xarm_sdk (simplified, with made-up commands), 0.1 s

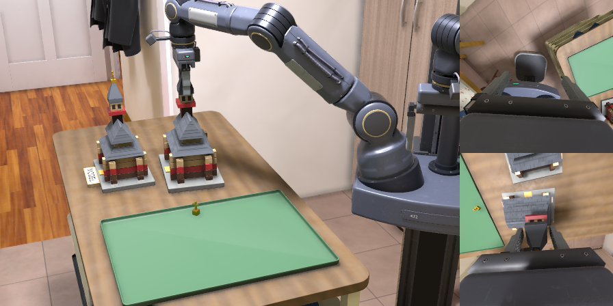R -42 -727 254, 0 0 -100, -89 -45 0, 55. L 373 -58 319, 0 0 -100, 0 -100 0, 110. Base. Camera 1584 -170 838, -88 -23 -42, -25 97 -1
right.set_servo_cartesian([-41.5, -727.1, 254.4, -179.8, -0.1, -63.3])
right.set_gripper_position(422)
left.set_servo_cartesian([372.7, -57.7, 319.3, -179.9, 0.1, 0.0])
left.set_gripper_position(850)
base.move(0.0, 0.0, 0.0)

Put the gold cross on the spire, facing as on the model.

right.set_servo_cartesian([-42.4, -727.1, 279.6, -179.8, -0.2, -63.3])
left.set_servo_cartesian([372.7, -57.5, 319.3, -180.0, 0.0, 0.0])
